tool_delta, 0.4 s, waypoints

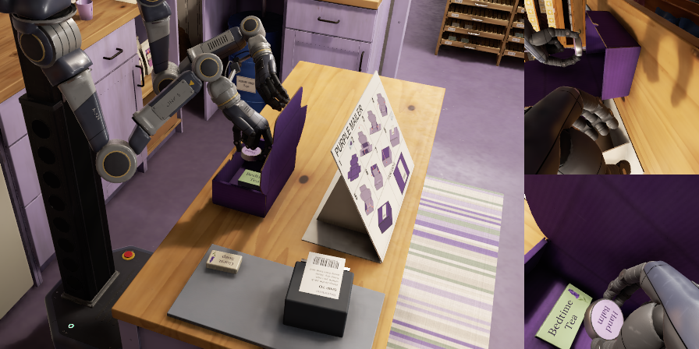R 7 790 1190, 0 100 -1, 93 0 -37, 45, tips 15 16 124, 24 75 125, 6 75 125, -10 42 56, -22 42 51. L 92 803 1470, 69 67 -27, 36 0 93, 40, tips 15 -19 124, 21 -75 126, 4 -74 125, -13 -74 122, -28 -77 109. Base. Camera 1810, 2 59 81, 100 -4 0

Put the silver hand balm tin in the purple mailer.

R582506505500501500485t502522496i499488498m499489497r500499501l500500500 L500501500500500500499t500500500i500501499m500500499 B500500500
